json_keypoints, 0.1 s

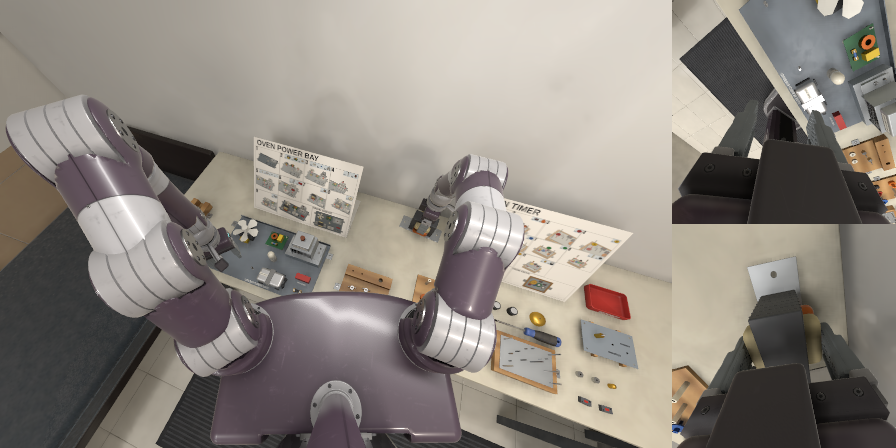R 510 -353 58, 0 0 -100, 88 -47 0, 82. L 307 324 207, 0 1 -100, 46 -89 -1, 62. Base. Camera 34 -4 907, 48 0 -88, -1 -100 0
{"right": {"points": [510.1, -353.7, 178.1, 465.1, -329.2, 58.3, 554.9, -377.0, 58.0]}, "left": {"points": [306.5, 323.3, 327.4, 325.8, 287.8, 207.1, 287.7, 360.8, 207.6]}, "base": [0.0, 0.0, 0.000]}

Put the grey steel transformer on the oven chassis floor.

{"right": {"points": [507.1, -336.8, 181.7, 473.7, -305.9, 61.6, 542.5, -366.8, 61.9]}, "left": {"points": [306.0, 324.3, 326.8, 325.4, 288.8, 206.5, 287.3, 361.8, 207.0]}, "base": [0.2, 0.0, 0.000]}
